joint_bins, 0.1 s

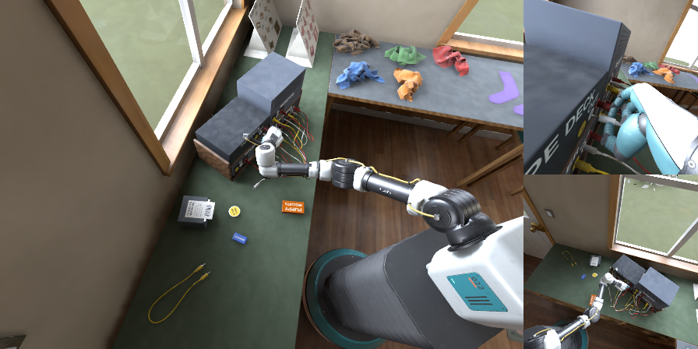R joints 15 53 51 -9 -91 131, 242 -814 142, -5 -53 -84, -82 -46 34, 1, tips 18 34 106, 20 56 108, 7 45 63, -10 43 56, -22 42 51. Torso joints 345. Base. Camera 577 -194 1054, -22 -43 -88, -91 40 3

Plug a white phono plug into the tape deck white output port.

125 129 131 130 126 129 0 128 126 129 127 130 128 128 128 128 128 128 128 128 128 128 128 128 128 128
